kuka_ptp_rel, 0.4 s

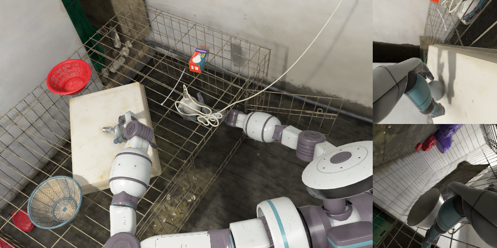R joints 106 -8 -79 32 18 46 -61, 1013 360 475, 78 52 36, -55 83 0, 119, tips 21 -14 152, 30 130 153, 5 130 155. L joints 37 94 12 107 45 -55 2, 795 704 685, 19 71 -68, -97 26 0, 57, tips 21 -5 154, 21 -111 155, 9 -54 92. Torso joints 9. Camera -93 420 1975, 55 -1 -84, -18 -98 -11

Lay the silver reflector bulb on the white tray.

L: PTP_REL {A1 0.08, A2 0.03, A3 0.03, A4 0.18, A5 0.02, A6 -0.21, A7 0.06}
L: GRIP(57.7)
